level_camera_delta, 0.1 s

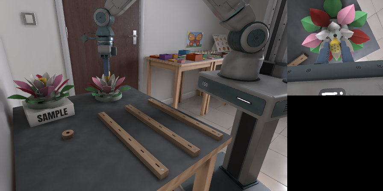R -162 180 729, 0 100 0, -9 0 100, 25. Base. Camera 1080, 1 37 93, 100 -2 0

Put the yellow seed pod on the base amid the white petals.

R500513500500500500495 B500500500
